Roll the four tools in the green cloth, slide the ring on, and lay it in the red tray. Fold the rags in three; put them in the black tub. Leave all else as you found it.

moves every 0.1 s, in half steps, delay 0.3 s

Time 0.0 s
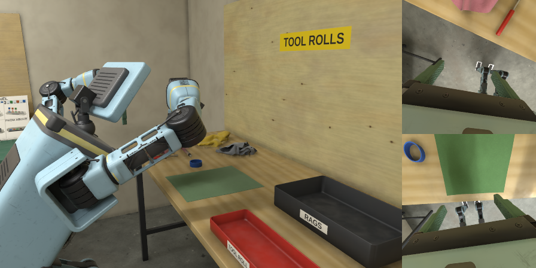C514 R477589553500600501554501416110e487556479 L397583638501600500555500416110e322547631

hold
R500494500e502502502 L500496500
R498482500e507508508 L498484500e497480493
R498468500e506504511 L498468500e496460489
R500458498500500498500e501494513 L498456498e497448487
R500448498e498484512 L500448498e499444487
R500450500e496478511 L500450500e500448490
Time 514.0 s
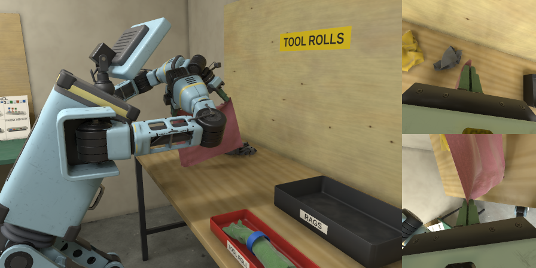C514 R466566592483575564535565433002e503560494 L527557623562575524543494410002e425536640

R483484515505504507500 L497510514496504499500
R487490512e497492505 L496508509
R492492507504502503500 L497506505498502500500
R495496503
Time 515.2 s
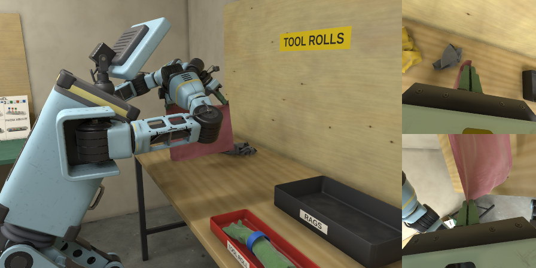C514 R460561597480570568528571435002e501559498 L525561627563576518539489408002e421539643

hold
hold
hold
hold
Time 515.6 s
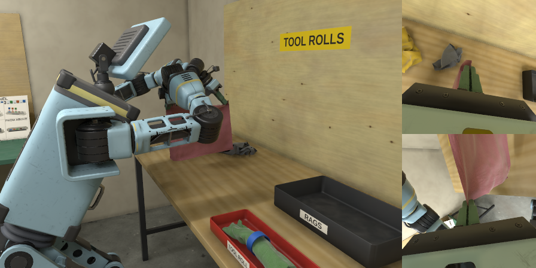C514 R460561597480570568528571435002e501559498 L525561627563576518539489409002e421539643

hold
hold
hold
hold
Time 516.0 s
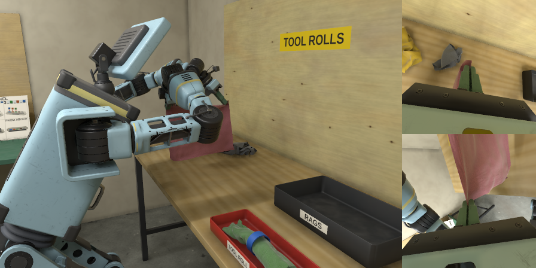C514 R460561597480570568528571435002e501559498 L525561627563576518539489409002e421539643

hold
hold
hold
hold
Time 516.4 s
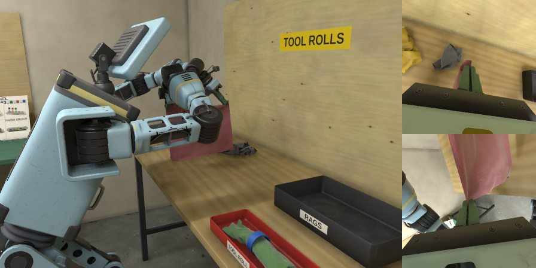C514 R460561597480570568528571435002e501559498 L525561627563576518539489409002e421539643

hold
hold
hold
hold
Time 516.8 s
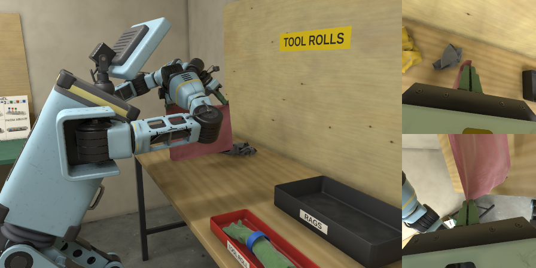C514 R460561597480570568528571435002e501559498 L525561627563576518539489409002e421539643

hold
R501504494498500500500 L503506496500500500500
R504512491496500499500 L506512491502500502500
R507522487494500499500 L507518487
R508528483495500497500 L510522484501500504500
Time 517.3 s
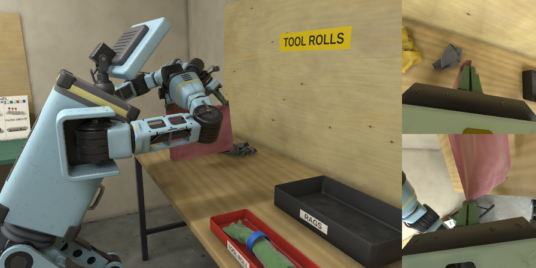C514 R460562597480571568528570435002e502559498 L525561627562576518539489409002e421539643

R508530479495500497500 L510528480
R511534476 L511532476502500502500
R512540472494500499500 L512538472502500502500
R512542470494500499500 L515542468502500502500
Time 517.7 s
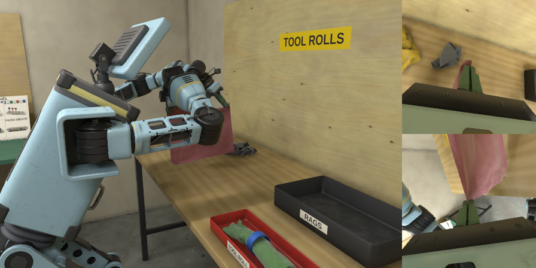C514 R462567593482574565529567432002e503561495 L527566624560578518539491408002e424541642

R513544468494500499500 L515546468502500502500
R515546466495500497500 L515546468502500502500e524512484
R513544466495500497500 L513546466501500504500e524510483
R513544466494500499500 L516544464e524508481
